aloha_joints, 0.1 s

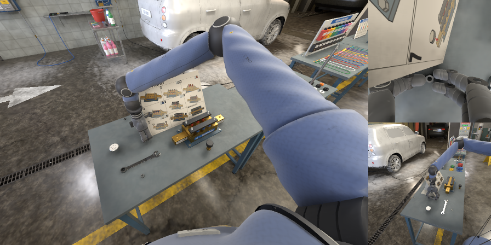R joints 98 10 -117 97 -64 5 -27, 719 76 4, 0 0 -100, -92 -39 0, 13, tips 0 -19 159, 15 16 160, -15 16 160. Torso joints 720. Base. Head -15 46. Camera 136 -24 696, 67 -18 -72, -26 -97 0
[1.710, 0.176, -2.034, 1.690, -1.122, 0.083, -0.466, 0.08, 0.000, -0.019, 0.159, 0.015, 0.016, 0.160, -0.015, 0.016, 0.160, 0.720, 0.000, 0.000, 0.000, -0.261, 0.805]

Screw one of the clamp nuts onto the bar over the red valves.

[1.711, 0.176, -2.034, 1.689, -1.122, 0.084, -0.467, 0.03, 0.000, -0.015, 0.159, 0.015, 0.011, 0.160, -0.015, 0.011, 0.160, 0.720, 0.000, 0.000, 0.000, -0.261, 0.805]
